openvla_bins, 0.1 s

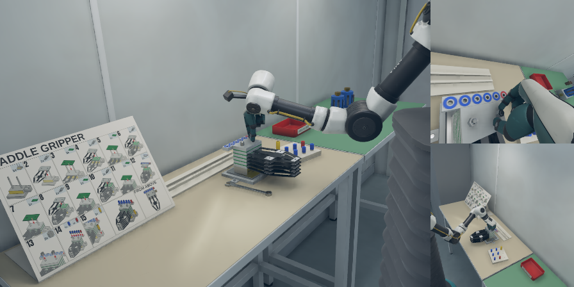R 126 -24 1309, 8 94 32, -14 -31 94, 8, tips 15 31 123, 16 62 125, 7 45 63, -10 42 56, -22 42 51. Base. Camera 1394, -7 -94 -33

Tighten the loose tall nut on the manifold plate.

128 128 128 125 86 113 21 128 128 128 128 128 128 128 128 128 128 128 128 128 128 128 128 128 128
